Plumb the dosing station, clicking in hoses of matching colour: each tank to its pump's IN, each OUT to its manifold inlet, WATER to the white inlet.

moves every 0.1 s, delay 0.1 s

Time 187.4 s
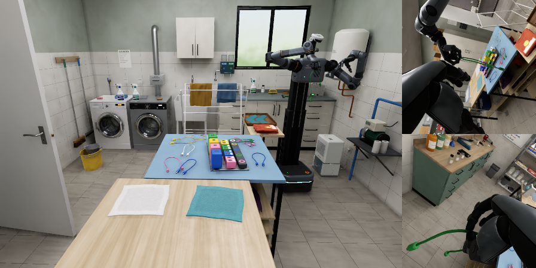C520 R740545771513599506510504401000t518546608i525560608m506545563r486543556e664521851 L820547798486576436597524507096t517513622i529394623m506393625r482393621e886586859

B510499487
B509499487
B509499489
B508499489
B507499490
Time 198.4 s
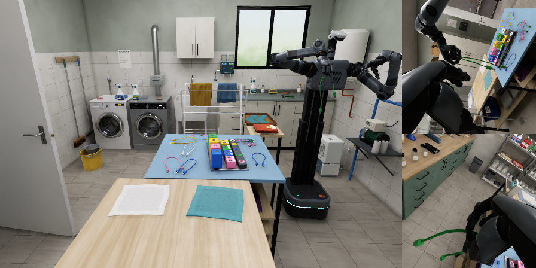C520 R712546662514599504495504400000t518546608i525560608m506545563r486543556e649521754 L795547677477576439597524493096t517513622i529394623m506393625r482393621e869586727

B504501500
B504501500
B505501500
B504501500
B504501500
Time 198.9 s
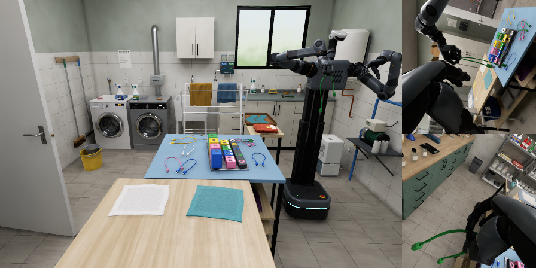C520 R712545660514599504495504400000t518546608i525560608m506545563r486543556e649521751 L795547675477576439597524493096t517513622i529394623m506393625r482393621e869586725

B503501500
B503501501
B502501501
B502501501
B502501500
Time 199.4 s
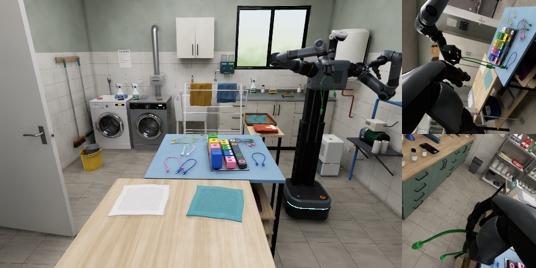C520 R712545658514599504495504400000t518546608i525560608m506545563r486543556e649521750 L794547673477576439597524493096t517513622i529394623m506393625r482393621e868586723

B502501500
hold
B501501501
hold
B501501501
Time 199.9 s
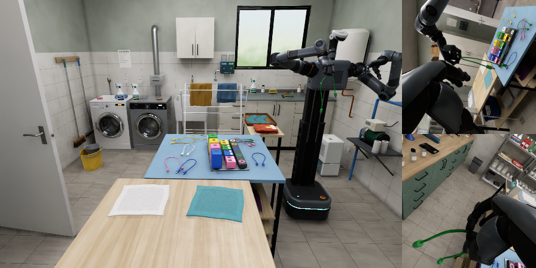C520 R712546658514599504495504400000t518546608i525560608m506545563r486543556e648521749 L794547672477576439597524493096t517513622i529394623m506393625r482393621e868586722

B508501500
B519501500
B532501497
B542500490
B551500488
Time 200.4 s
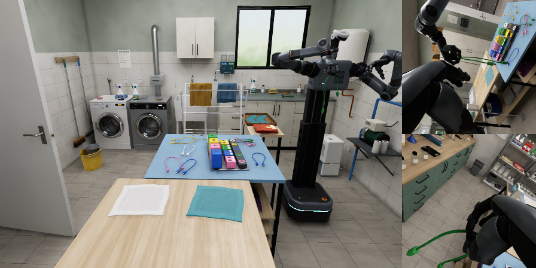C520 R715545649514599503497504400000t518546608i525560608m506545563r486543556e649521738 L797546665478575438597524495096t517513622i529394623m506393625r482393621e869586717

B556499489
B558499490
B557499491
B553499493
B547498494
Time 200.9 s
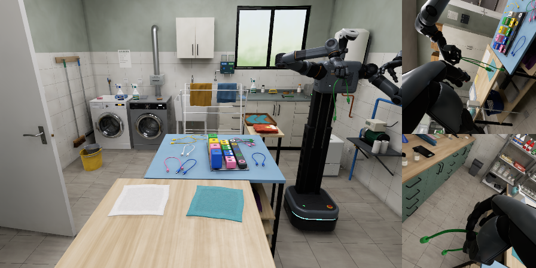C520 R711546616514599504496505400000t518546608i525560608m506545563r486543556e647521709 L793547632478576439597524494096t517513622i529394623m506393625r482393621e867586686

B537498494
B526498496
B513498498
B505498497
B502498494
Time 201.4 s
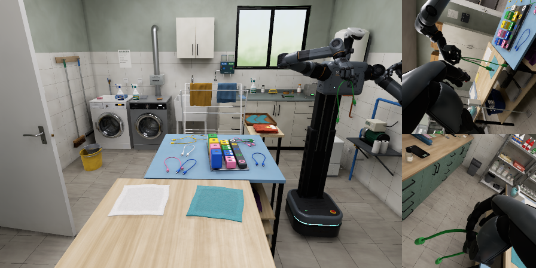C520 R709546600514599504495505400000t518546608i525560608m506545563r486543556e645521693 L791547615477576440597524493096t517513622i529394623m506393625r482393621e865586667

B505498487
B509498479
B513498472
R497503493 B516498465
L497501496 B519498459
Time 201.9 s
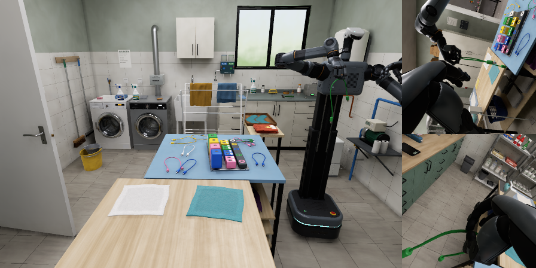C520 R699545603514599502487504401000t518546608i525560608m506545563r486543556e643521698 L782547611472576441596524485096t517513622i529394623m506393625r482393621e861586657

R498500502 B522498453
B524497448
R499499503 B526497443
L499500500 B527497439
B529497436
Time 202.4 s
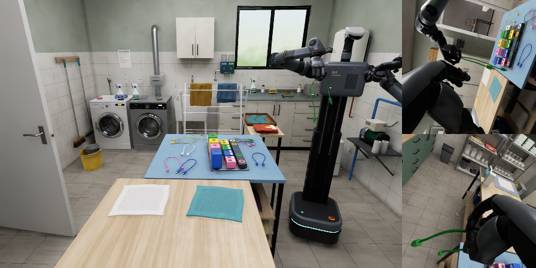C520 R671545609514599499467504406000t518546608i525560608m506545563r486543556e636521712 L754547599460576448591524466096t517513622i529394623m506393625r482393621e842586628

B531497431
L498500500 B533497427
B534496424
B535496421
B535496421
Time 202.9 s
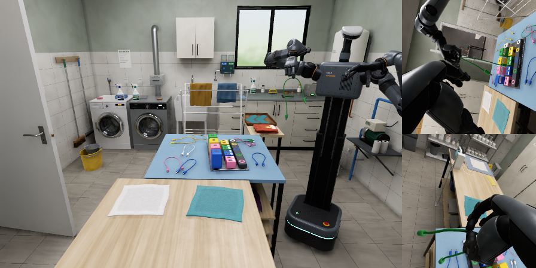C520 R636545624514599495441504419000t518545608i525560608m506545563r486543556e633521732 L713547590447576462577524441096t517513622i529394623m506393625r482393621e806586595

B535496423
B535496423
B535496424
B534497426
B533497429
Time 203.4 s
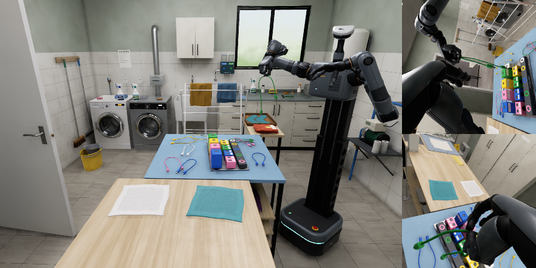C520 R606546649512599492420504440000t518545608i525560608m506545563r486543556e636521756 L670547595439576479557524421096t517513622i529394623m506393625r482393621e756586571

B532497430
B530497433
B529497438
B527498444
B525498449
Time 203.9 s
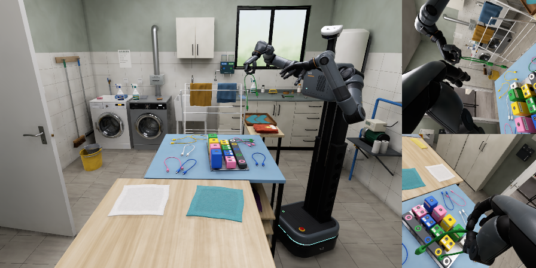C520 R584546685509599488405504468000t518545608i525560608m506545563r486543556e645521776 L628547614435576499529524408096t517513622i529394623m506393625r482393621e707586564

B522498454
B520499458
B518499465
R501499499 B515499470
L502500499 B512499475
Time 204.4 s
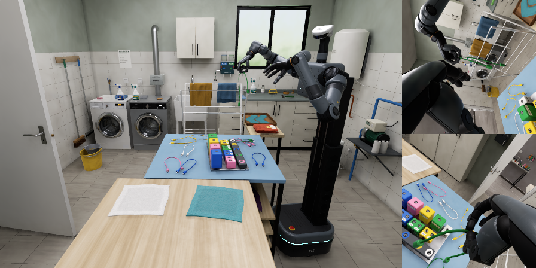C520 R577546709506599487401504485000t518545608i525560608m506545563r486543556e654521788 L607547631436576511512524404096t517513622i529394623m506393625r482393621e673586567

B509499481
B506499486
R502499498 L502499498 B503499492
hold
R502499499
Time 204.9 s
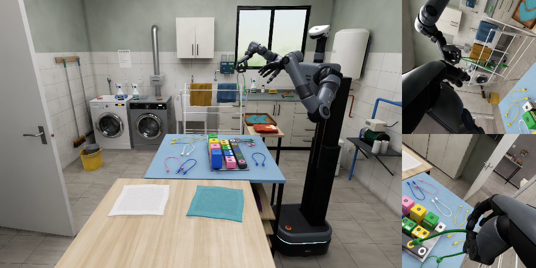C520 R575546715506599486401504491000t518545608i525560608m506545563r486543556e656521791 L601547636437576514507524403096t517513622i529394623m506393625r482393621e662586569

hold
hold
hold
hold
hold
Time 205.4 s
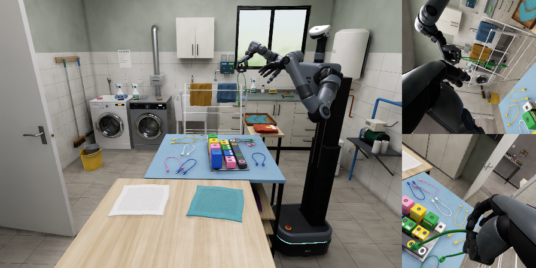C520 R575545715506599486401504491000t518545608i525560608m506545563r486543556e656521791 L602547636437576514507524403096t517513622i529394623m506393625r482393621e662586569

hold
hold
B500500500
hold
hold
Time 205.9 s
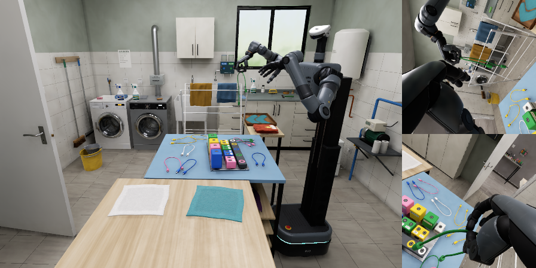C520 R575545715506599486400504491000t518545608i525560608m506545563r486543556e656521791 L601547636437576515507524403096t517513622i529394623m506393625r482393621e661586570

hold
hold
hold
R500501500 L500501500
R500505500e500505500 L500505500e500505500
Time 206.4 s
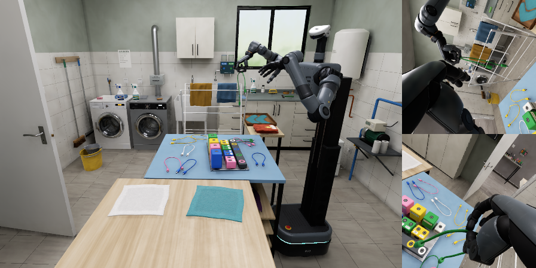C520 R575545715506599486400504491000t518545608i525560608m506545563r486543556e656521791 L601547636437576515507524403096t517513622i529394623m506393625r482393621e661586570

R500510500e500511500 L500510500e500511500
R500515500e500516500 L500515500e499516500
R500519500e500519500 L500519500e500519500
R500523500e501521500 L500524500e503522500
R500525500e501521501 L500526500e505524500
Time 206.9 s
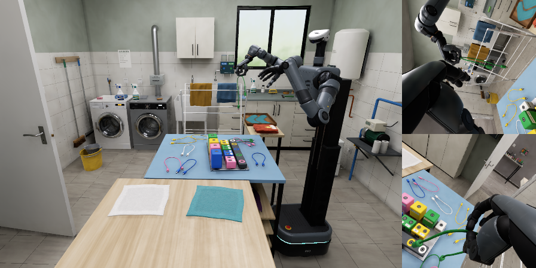C520 R575554715506599486400504491000t518545608i525560608m506545563r486543556e656528791 L601555636437576515507524403096t517513622i529394623m506393625r482393621e662593570

R501523500e501521500 L501523500e502522500
R501520500e500521500 L501520500e499520500
R500519500e500521500 L500519500e499520500
R500520500e500520500 L500520500e500520500
R500521500e500520500 L500521500e501521500
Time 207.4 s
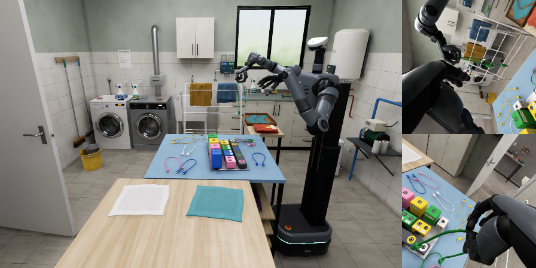C520 R575566715505599486400504491000t518545608i525560608m506545563r486543556e657539791 L601567636437576515507524403096t517513622i529394623m506393625r482393621e663605570

R500520500e500520500 L500520500e500520500
R500518500e500520500 L500518500e499519500
R500518500e500519500 L501518500e498519500
R501521500e500520500 L501521500e500521500
R501520500e500521500 L500521500e500521500
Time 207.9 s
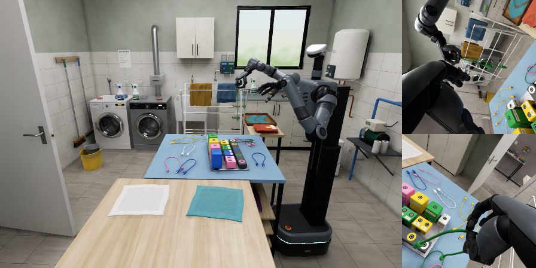C520 R575576715506599486400504491000t518545608i525560608m506545563r486543556e657550791 L601577636437576515507524403096t517513622i529394623m506393625r482393621e663616570

R500520500e499521500 L500520500e500520500
R500520500e499520500 L500520500e500520500
R500520500e500520500 L500520500e500520500
R500519500e500520500 L500519500e499519500
R500519500e500520500 L500519500e499519500
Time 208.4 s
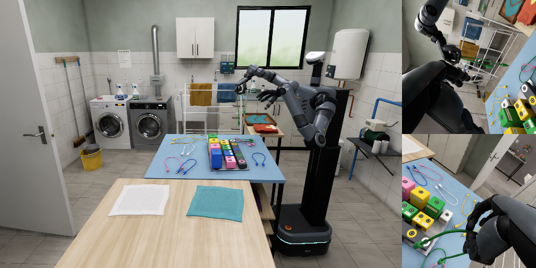C520 R575588715506599486400504491000t518545608i525560608m506545563r486543556e657562791 L601590636437576515507524403096t517513622i529394623m506393625r482393621e663627570

R500520500e500520500 L500520500e500520500
R500519500e500520500 L500519500e500520500
R501519500e500519500 L501519500e500519500
R501517500e500518500 L501517500e498518500
R500512500e499518499 L500513500e494515499
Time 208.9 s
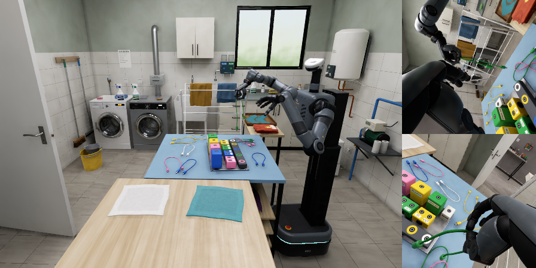C520 R575599715506599486400504491000t518545608i525560608m506545563r486543556e657572791 L601600636437576515507524403096t517513622i529394623m506393625r482393621e663638570

R500507500e498512499 L500507500e495509499
hold
hold
R501500500
hold
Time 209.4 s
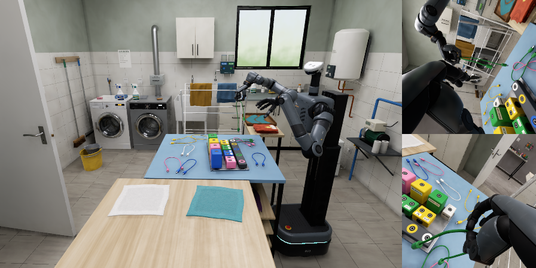C520 R575601715506599486400504491000t518545608i525560608m506545563r486543556e656577791 L601603636437576515507524403096t517513622i529394623m506393625r482393621e661642570

hold
hold
hold
hold
hold
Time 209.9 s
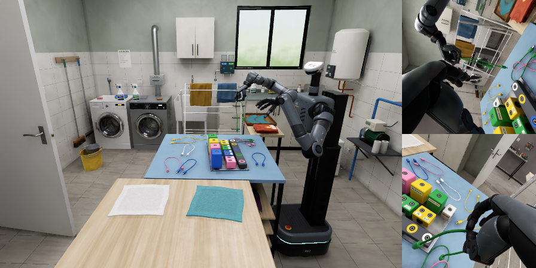C520 R575601715506599486400504491000t518545608i525560608m506545563r486543556e656577791 L601603636437576515507524403096t517513622i529394623m506393625r482393621e661642570

hold
hold
hold
hold
hold
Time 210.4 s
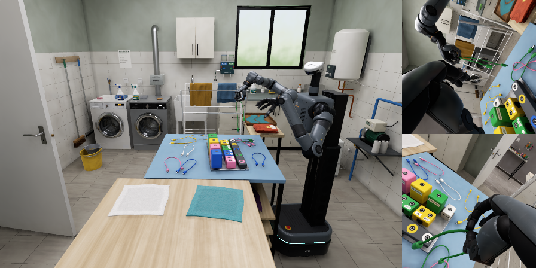C520 R575601715506599486400504491000t518545608i525560608m506545563r486543556e656577791 L601603636437576515507524403096t517513622i529394623m506393625r482393621e661642570

hold
hold
hold
hold
hold
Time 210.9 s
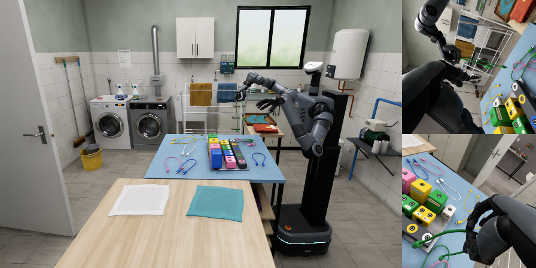C520 R575601715506599486400504491000t518545608i525560608m506545563r486543556e656577791 L601603636437576515507524403096t517513622i529394623m506393625r482393621e661642570

hold
hold
hold
hold
hold
